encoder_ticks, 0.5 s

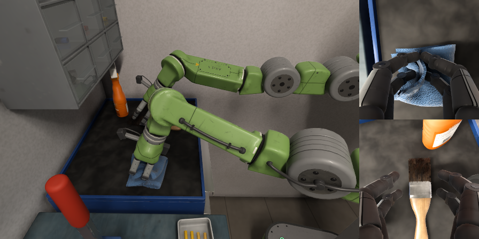R joints -4 59 17 24 153 79 -105, 844 -163 53, 56 -3 -83, -5 -100 1, 64, tips 18 -40 147, 18 39 146, -18 40 147, -18 -40 146. L joints -13 49 28 27 142 100 -102, 766 76 26, 37 4 -93, 11 -99 0, 0, tips 18 9 144, 18 -6 143, -18 -11 144, -18 9 143. Torso joints 639. Camera 561 414 502, 18 -77 -61, -98 -22 -1
2003,2718,2246,2324,3792,2944,850,64,18,-40,147,18,39,146,-18,40,147,-18,-40,146,1905,2607,2364,2356,3669,3181,887,0,18,9,144,18,-6,143,-18,-11,144,-18,9,143,639

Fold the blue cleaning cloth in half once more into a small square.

2003,2719,2246,2323,3792,2944,850,64,18,-40,147,18,40,146,-18,40,147,-18,-40,146,1905,2606,2377,2355,3662,3198,877,0,18,-3,138,18,10,135,-18,10,135,-18,-10,136,639
